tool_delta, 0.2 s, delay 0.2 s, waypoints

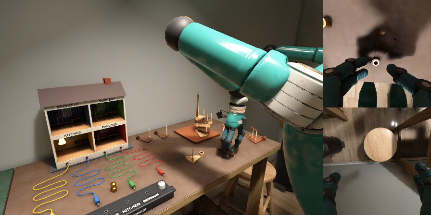R 620 226 1065, 0 100 0, -84 0 -54, 126, tips 0 -75 146, 12 74 147, -12 74 147. L 279 360 639, 0 100 0, 83 0 56, 32, tips 0 25 145, 12 -24 146, -12 -24 146. Base. Camera 1183, -1 29 96, 100 2 0

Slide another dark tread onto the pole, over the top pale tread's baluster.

R500501499500500500500 L500500523500500500488t500494500i500506500m500506500 B500500500
